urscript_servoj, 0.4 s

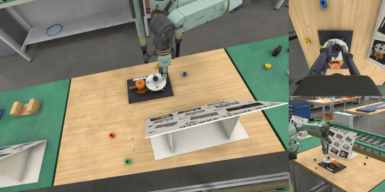R joints -57 110 72 125 63 92 19, 580 -65 123, 0 0 -100, 100 0 0, 25. Torso joints 607. Base. Camera 1009 -139 674, -50 -6 -86, 13 98 -14
servoj([-1.0024, 1.9220, 1.2631, 2.1792, 1.1053, 1.6103, 0.3281])
rq_move(202)
set_torso([0.607])
set_base([0.000, 0.000, 0.0000])

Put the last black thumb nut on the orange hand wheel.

servoj([-0.7651, 1.9291, 1.2946, 2.1264, 1.1213, 1.6029, -0.4260])
rq_move(255)
set_base([0.000, 0.000, -0.0001])
